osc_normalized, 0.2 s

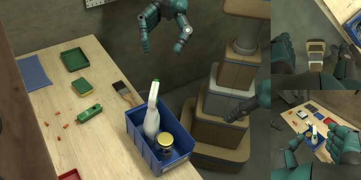R 552 -358 370, 86 1 -52, 3 -100 2, 77, tips 0 -53 180, 43 49 184, 14 49 184, -14 49 184, -43 49 184. L 682 -9 240, 0 0 -100, 0 -100 0, 156, tips 0 97 180, 43 -93 183, 14 -93 183, -14 -93 183, -43 -93 183. Camera 1216 -249 865, -66 -19 -73, -28 96 0

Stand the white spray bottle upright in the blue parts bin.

[-0.033, 0.000, 0.035, 0.000, 0.000, 0.000, 0.02, 0.000, 0.000, 0.000, 0.000, 0.000, 0.000, 0.000, 0.000, 0.000, 0.000, 0.000, 0.000, 0.000, 0.000, 0.000, 0.007, -0.002, 0.000, 0.000, 0.000, 0.000, -1.00, 0.000, 0.000, 0.000, 0.000, 0.000, 0.000, 0.000, 0.000, 0.000, 0.000, 0.000, 0.000, 0.000, 0.000, 0.000]
